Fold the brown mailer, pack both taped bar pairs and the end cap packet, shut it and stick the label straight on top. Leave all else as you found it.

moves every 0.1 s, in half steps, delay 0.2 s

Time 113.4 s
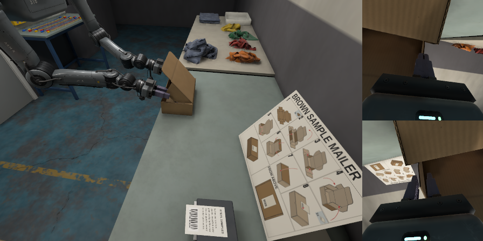C543 R485624430596524488513498599024e346592419 L491623489597525492507502600002e365591540

R432490501498498501500
R440480468493494504500
R468464433485490508500
R494446426472482514500
R508434442462474517500
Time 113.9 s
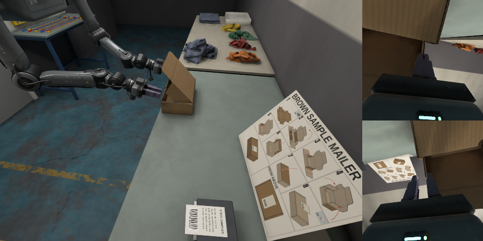C543 R473620425596526490510502599024e335593415 L491623489597525492508502600002e366591540

R524424466459472520500
R534416484459472520500
R539412490459472520500
R537414491459472520500
R537414497459472520500
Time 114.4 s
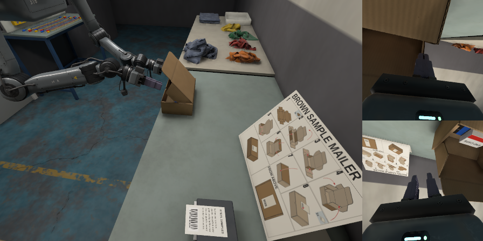C543 R478600414591541501482537591024e339591393 L491623489597525492507502600002e365591540

R536420508457472521526
R533440538457472521500
R528466571457472521500
R519488592457472521500
R515500596457472521500
